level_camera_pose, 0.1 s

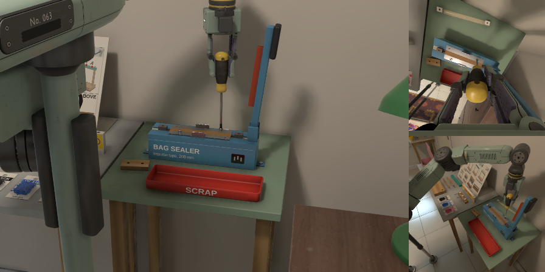R 52 399 1284, 3 100 -2, 98 -2 18, 30. Base. Camera 642, 1 41 91, 100 -3 0
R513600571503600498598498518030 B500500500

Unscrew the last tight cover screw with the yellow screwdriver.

R513600571503600498579499561000
